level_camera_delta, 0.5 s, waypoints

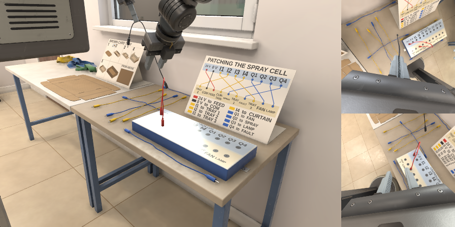R -50 161 753, -32 76 56, 87 0 50, 36. L -152 41 1112, 35 93 -10, 7 -13 -99, 2. Base. Camera 1208, 1 40 92, 100 -1 0

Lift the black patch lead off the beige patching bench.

R500500500500500500500 L500500500500500500498 B500500500
